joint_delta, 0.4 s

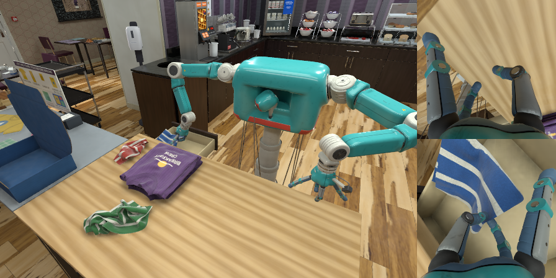R joints 25 91 -97 117 -159 55 167, 137 -590 760, 0 -46 -89, 2 89 -46, 0, tips 0 -5 122, 95 0 110, 0 9 123, -95 0 110. L joints 61 67 -65 111 -97 84 68, 422 293 959, 0 0 -100, 98 19 0, 33, tips 0 23 123, 91 0 113, 0 -23 123, -96 0 108. Torso joints 507. Base. Camera 1112 249 1590, -71 -44 -55, -51 86 -2

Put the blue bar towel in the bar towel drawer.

R419372580465459657527499t500504498i501500498m500491495r499500498 L499499499499499499500499t500500500i504500497m500500500r500500500 T502 B500500500
